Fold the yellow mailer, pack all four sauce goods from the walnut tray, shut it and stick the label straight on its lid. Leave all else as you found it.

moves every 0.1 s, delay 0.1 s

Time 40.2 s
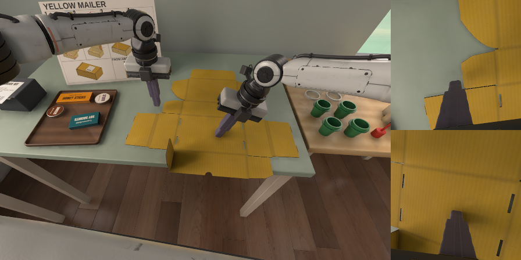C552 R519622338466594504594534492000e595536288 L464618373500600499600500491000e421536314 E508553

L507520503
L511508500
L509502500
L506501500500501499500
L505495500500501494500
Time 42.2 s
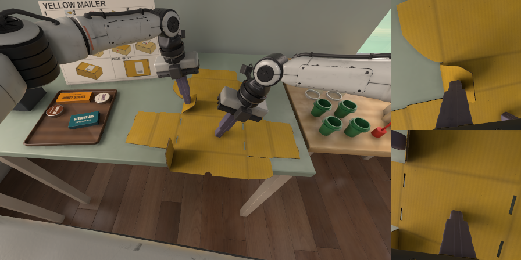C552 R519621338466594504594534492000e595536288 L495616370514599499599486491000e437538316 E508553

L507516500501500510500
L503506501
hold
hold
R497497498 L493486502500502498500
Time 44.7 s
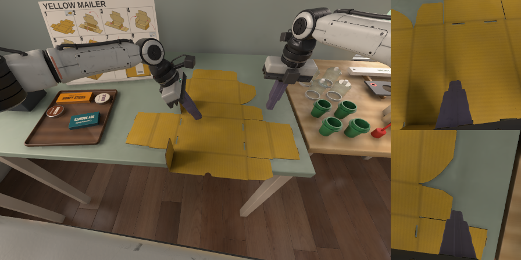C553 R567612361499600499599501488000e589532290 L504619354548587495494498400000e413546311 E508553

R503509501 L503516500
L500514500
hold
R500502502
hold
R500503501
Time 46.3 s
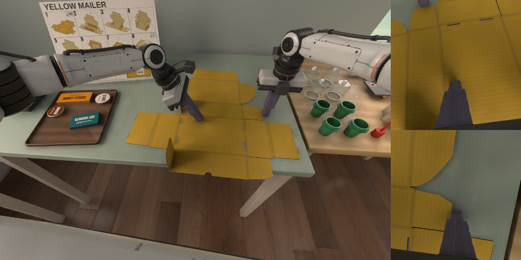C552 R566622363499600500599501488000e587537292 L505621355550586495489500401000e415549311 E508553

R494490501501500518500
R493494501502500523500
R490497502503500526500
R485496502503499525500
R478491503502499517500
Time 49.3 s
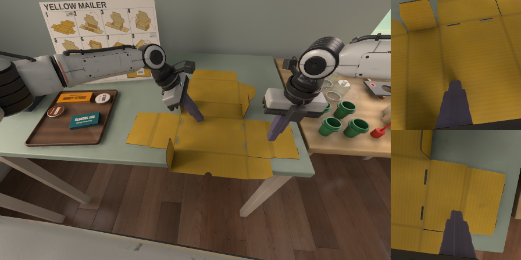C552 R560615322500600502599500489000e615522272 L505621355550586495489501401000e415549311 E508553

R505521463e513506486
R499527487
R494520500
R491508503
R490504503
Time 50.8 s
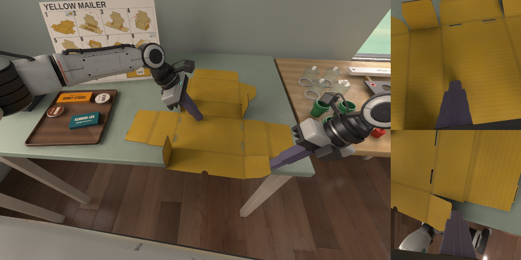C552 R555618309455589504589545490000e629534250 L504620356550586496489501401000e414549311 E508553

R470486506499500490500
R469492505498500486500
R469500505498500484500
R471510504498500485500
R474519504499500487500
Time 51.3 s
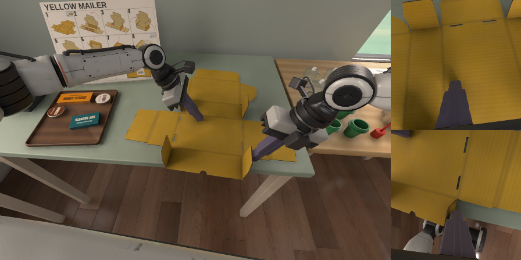C552 R537612312474596503596526489000e613524274 L505621356550586496489502401000e415549311 E508553

R480524504499500487500e457496535
R487524502498500487500e456496530
R493515502499500491500e471499518
R498506501
hold
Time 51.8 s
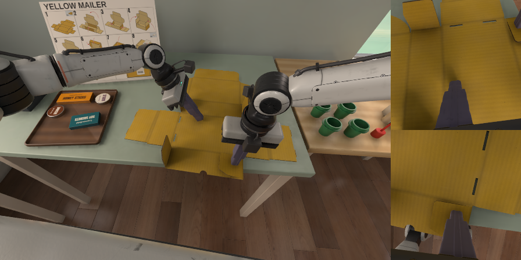C552 R530621312495600501599505489000e596522286 L505621356550586496489502401000e415549311 E508553

hold
R512488499499503502540
R526474496500505503540
R539473495500504500540
R544481494499500496540
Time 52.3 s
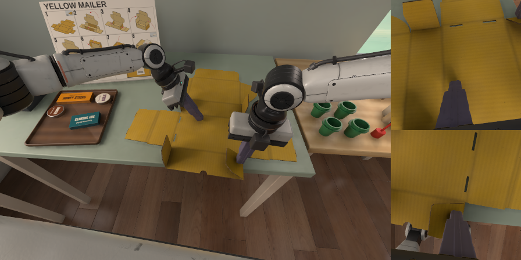C552 R537614311493600502599507484000e606518278 L505621356550586496489502401000e415549311 E508553

R534484495501491495540e519488479
R520483497504483496540e513487483
R509481498507477498537e511490484
R502480499508473500500e511493484
R498482500508471501500
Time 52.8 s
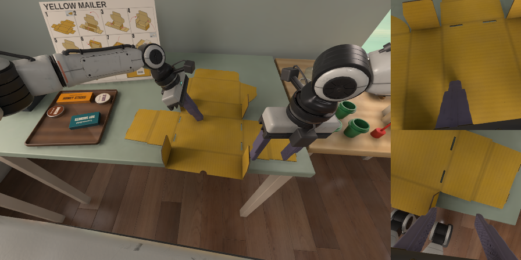C552 R549604308497600509599502512080e615513268 L505621356550586496489502401000e415549311 E508553

R495486501508471500500
R491492500508471500500
R487497501508471501500
R485501501508471501500e504503496
R484501501508472501500e504503497
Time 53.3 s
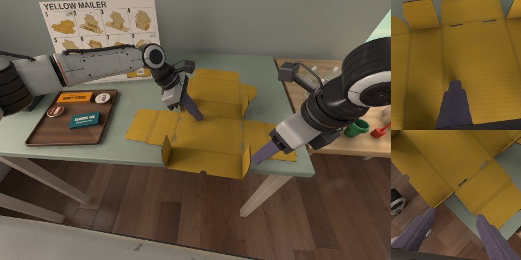C552 R546598308489597520582497558080e619514263 L505621356550586496489502401000e415549311 E508553

R485500501508472501500e504505497
R485501500508471501500e504506497
R482502500508471501500e502506500
R476503501509473501500e497505506
R460510503508482500500e479503528
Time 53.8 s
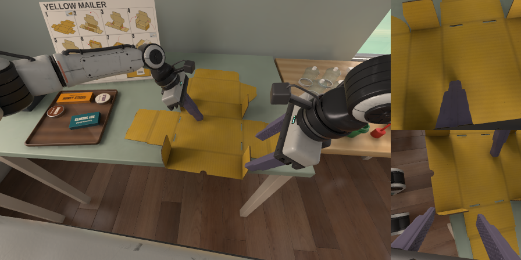C552 R535598308474593525535485592080e619517264 L505621356550586496489502401000e415549311 E508553

R444516505507492499500e458501548
R436519507507499500500e442504554
R437521507506502500500
R448526507505503500500
R461529507504502500500
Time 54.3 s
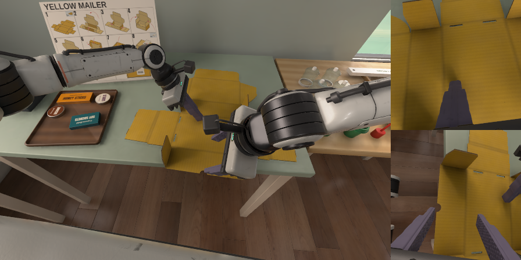C552 R505608310472590534525472593080e591522289 L505621356550586496489502401000e415549311 E508553

R480520505
R494507503501501501500
hold
R501501501
R501504502
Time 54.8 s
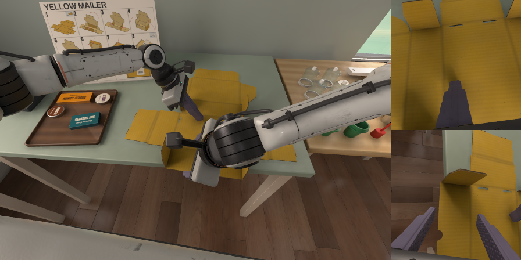C552 R497614312473589538526469591080e585526292 L505621356550586496489502401000e415549311 E508553

R501515503
R501525505
R501522510
R502511514e498502501
R502495512e501491499
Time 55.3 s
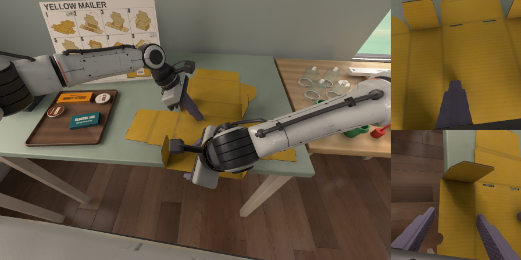C552 R497622314473589537526469591080e584532293 L505621356550586496489502401000e415549311 E508553

R503482510
R503477514499500500500
R503478519496500500500
R503482525493499501500
R505487532491498502500
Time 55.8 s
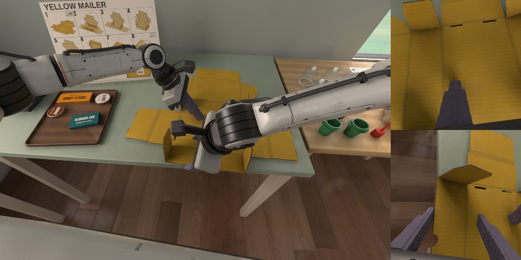C552 R498614319472591531524476594082e586524291 L505621357551586497489503401000e415549311 E508553

R506493535490497502500
R504499532489496502500
R502511524490496502500
R501522515491497502500
R501525508494498501500
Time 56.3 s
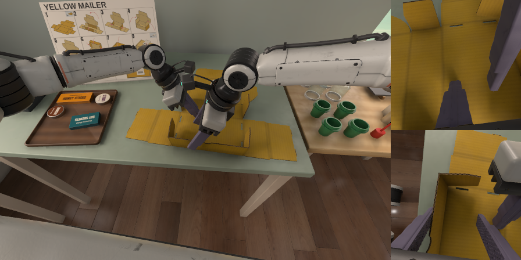C552 R499614332466594509517496598081e585532292 L505621356551586497489503401000e415549311 E508553

R501523505497499500500
R500521502498500500500
R500518501498500501500e495508502
R500516501e495507502
hold
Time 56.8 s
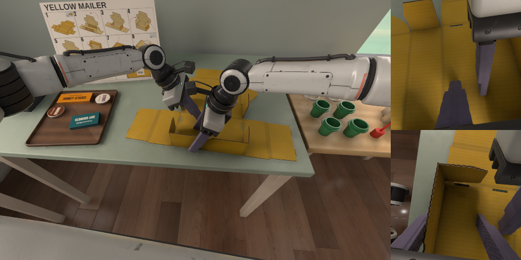C552 R499622334465594505516501599080e584537294 L505621357551586497490503401000e415549312 E508553

R500515500497499500500
hold
L499512495497501502540
L499501501497502505540
L498489511497502508540
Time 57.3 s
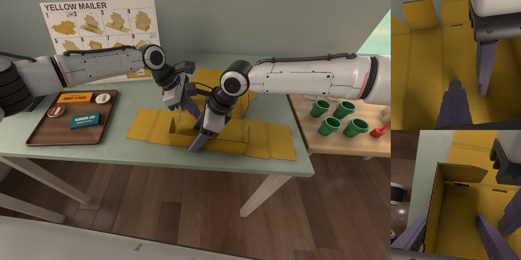C552 R499622334465594506516499599079e584536294 L505621357551586497489503401000e415549312 E508553

R500515500 L498485530500502512540
L496490541502503516540
L490496538502503518540
L482498531502502518538
L472499521503500519500
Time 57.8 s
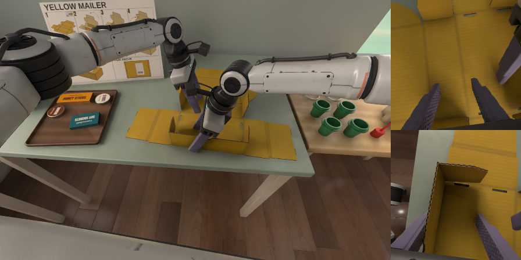C552 R499621334465594507516499599079e583536294 L503616370529596495484500401071e436543316 E508553

L467499511504500518500
L470499502503500514500e493486501
L477498494501499510500
L488492490
L494486487500500502500
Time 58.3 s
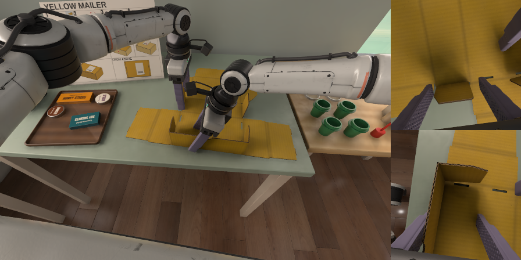C552 R499621334465594507516499599079e584535293 L488613373500600501484501401089e439535316 E508553

L497484483
L497486479497500500500
L497489476493500500500
L497491474491501501500
L496495473491501502500
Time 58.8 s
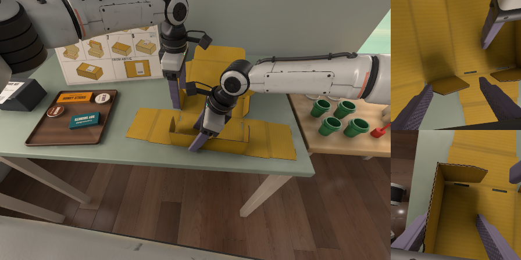C552 R499621334465594507516499599079e584535294 L487604366500600501484501401090e431529316 E508553

L496499472492500501500
L495504472e486497498
L495508473497500500500
L496512478500500500500
L497514484503500499500
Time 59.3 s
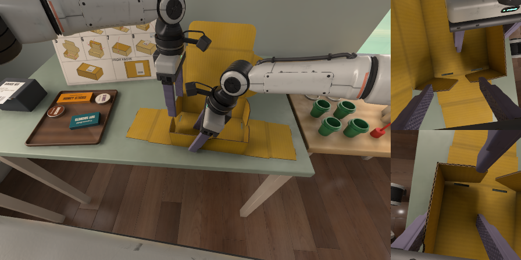C552 R499621335465594507516499599079e584536294 L484601351499600496483495401089e421526314 E508553

L498516490503500499500
L498517494
L499516498498500500500
hold
hold
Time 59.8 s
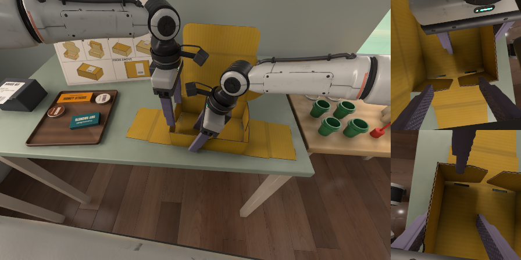C552 R499622335465594507516499599079e584536294 L484603348500600502484502401087e417526313 E508553

R501491496 L498516497498500500492
R503467493 L498517496
R504442495e509471495 L498517495
R506438497e509467493
R503460498
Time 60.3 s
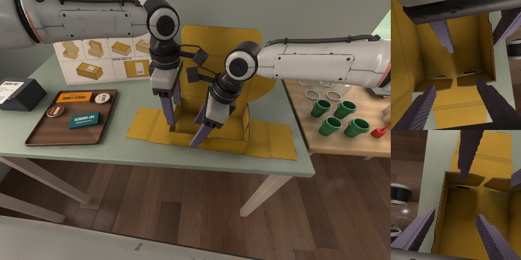C552 R501604332465594504515502599080e588525291 L483604347501600500484500401078e417527312 E508553

R501487499
hold
hold
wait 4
R500502502
hold
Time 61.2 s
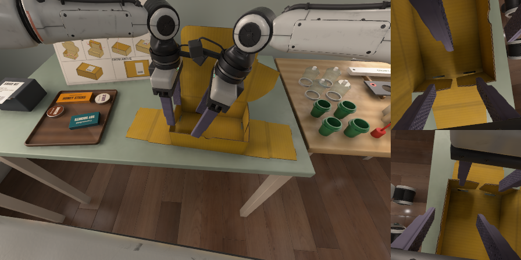C552 R501598331465594503515503599080e588524290 L483604347500600500484500401078e417527312 E508553

hold
hold
R521500502497512498460
R543500502495523496460
R553500502495527495460e529486482
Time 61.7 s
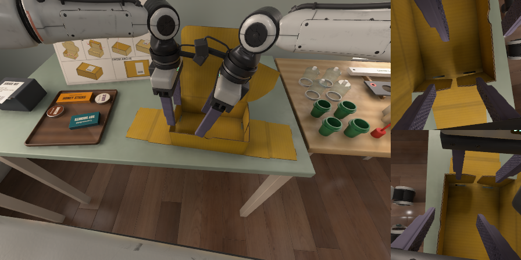C552 R508598332467594504527505596080e590523289 L484604347501600500484500401078e417526312 E509553

R552500501495528495500e527486481
R552499501494528495500e525490481
R552500501494527495460e521491482
R552500501494527495460e519491482
R552499501494527495500e517493483
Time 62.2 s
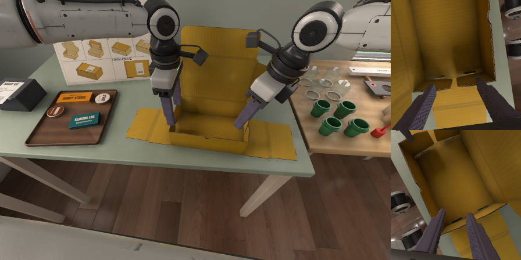C552 R536597332479597509572509569040e605517279 L483604347500600500484500401078e417527312 E508553

R552499501494527495500e516496484
R552499500494528495500e513494485
R552499500494528495500
R551500500494527495500
R551502500494527495500
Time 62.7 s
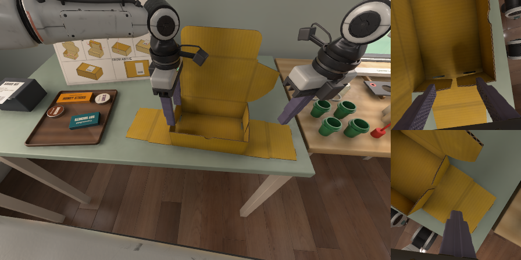C552 R565596332492599506597507522000e614514269 L484604347501600500484500401078e417527312 E508553

R550507500495526494500
R540524500496520495500e504506498
R527542500497512497500e501513504
R513551501e499518508
R504550501499499499500
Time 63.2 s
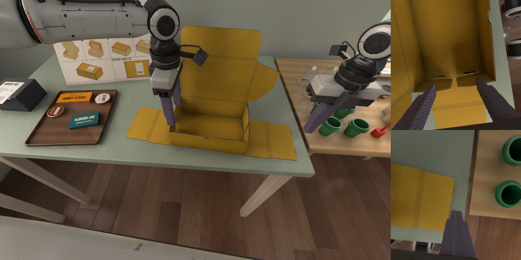C552 R586609331500600500599500486000e617518266 L483604347500600500484500401078e417526312 E508553

R499538501
R498524501
R498512501501500500500
R499504501
hold
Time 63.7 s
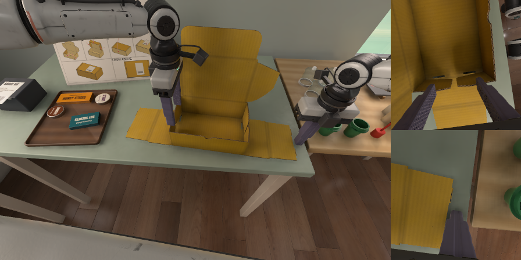C552 R586623331500600500599500488000e616525270 L484604347501600500484500401078e417527312 E508553

hold
L499516498500500501494
hold
hold
hold
hold
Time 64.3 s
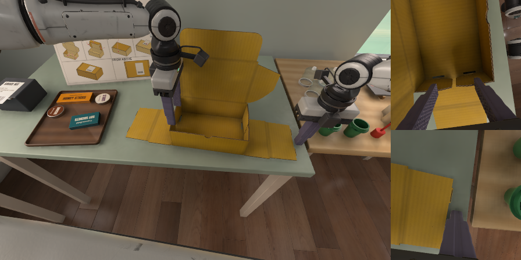C552 R586623331500600500599500487000e616525270 L484604347500600500484500401071e418527313 E508553

hold
R493502503
R489501504
R489501503
R494499502501500501500
R494495502507500507500
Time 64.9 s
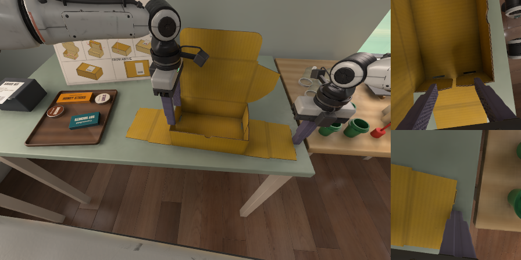C552 R584623332501600500599499487000e615525271 L483604347500600500484500401071e417527312 E508553

R493490502512501513500
R492489502512503517500
R490491502508504519500e521508469
R490493501506503521500e517510472
R489493502505503522500e514515476
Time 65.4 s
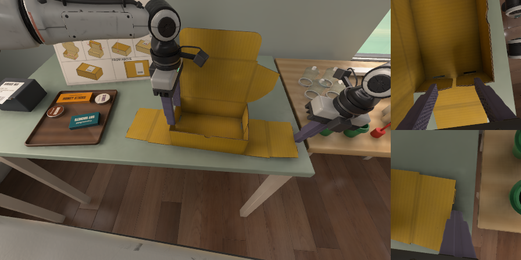C552 R582619332478596517595525483000e627529255 L483604347500600501484501401071e417527312 E508553

R489495502504502522500
R489495502504500520500
R490489502502498514500
R490482502500496507500
R489478503500497504500
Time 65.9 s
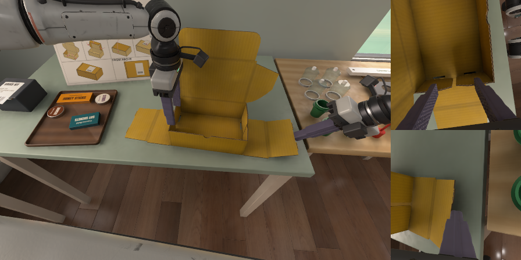C552 R580616332450584523583553484000e630535248 L483604347499600501484501401071e417527312 E508553

R486476503500499504500
R482473504500499503500
R478472504e497489506
R475473505499498499500e494484511
R473476505498498497500
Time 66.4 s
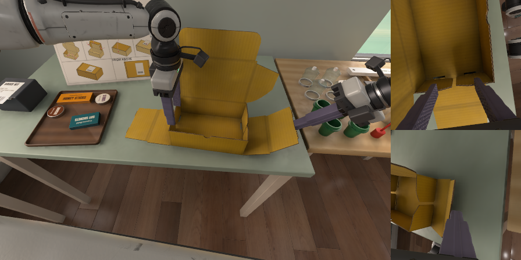C552 R571601334446582521581557487000e629530251 L483604347500600501484501401071e417527312 E508553

R472480506498498495500
R470484506498497494500
R469489506498497493500
R470493506499498493500
R481497504499499496500
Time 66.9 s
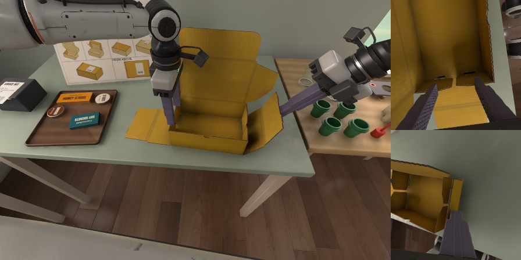C552 R556591336455588515587547489000e622522262 L483604347500600501484501401071e418527312 E508553

hold
hold
R500502501500500500500
hold
hold
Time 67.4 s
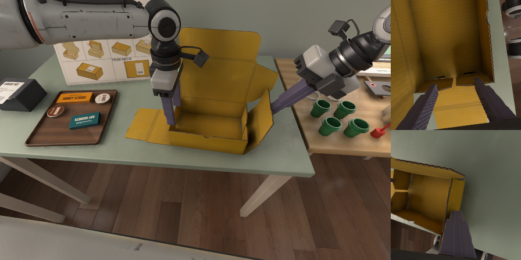C552 R553591337457589515589545489000e621521263 L483604347500600501484501401071e417527312 E508553

hold
R498504502500500500540
R496507503501500500540
R495508503501499500540e497500504
R493508503501499500540e497499504
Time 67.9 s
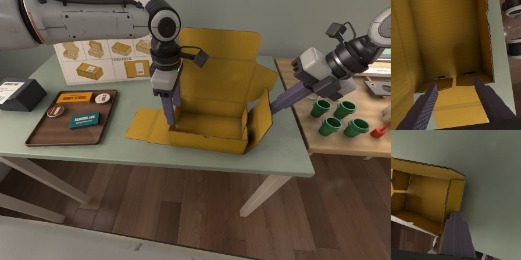C552 R551593337457589516589545490000e620521264 L483604347499600501484501401071e417527312 E508553

R485510504501500502540e496502506
R476514505501500505535
R473519506501499506500
R474522506500499505500
R479522504499501496500
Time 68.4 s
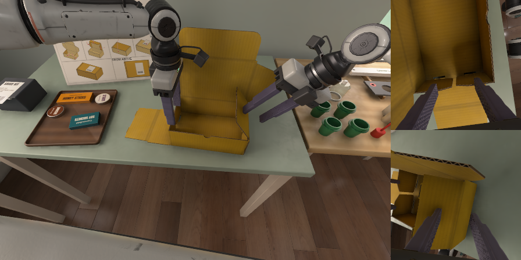C552 R540600339450585517585552492055e617526269 L483604347500600501484501401071e417527313 E508553

R484519503498502486500
R488518502497502479500e461475530
R493522501496502476500e453475531
R501527501496503475500e451484529
R508530500496503476500e453492525
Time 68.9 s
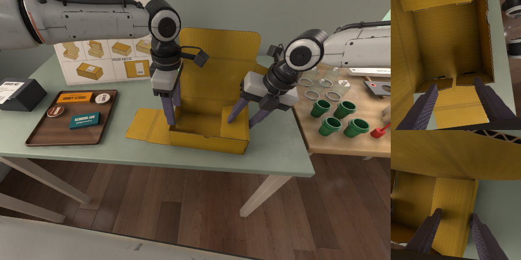C552 R535609340479597514597523487055e602518281 L483604347500600501484501401071e418527313 E508553

R514525499495502483500
R515516498495501490500
R511508499
hold
R501501501
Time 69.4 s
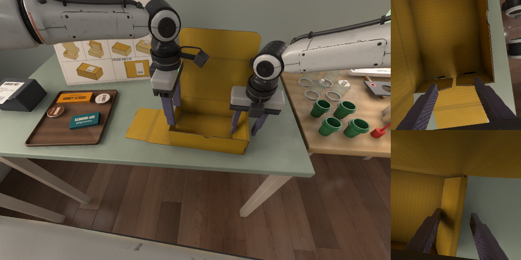C552 R540618339501600507599500484056e588517289 L483604347500600501484501401071e417527312 E508553

hold
R500501501499500500460
R500501501499500500460
R500501501500500499460
hold
hold
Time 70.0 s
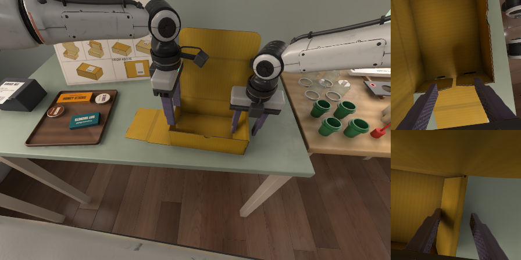C552 R540618339501600507599500484046e588517289 L483604347500600501484501401071e417527312 E508553

R504501501499500499463
R505502501
hold
hold
L498515499
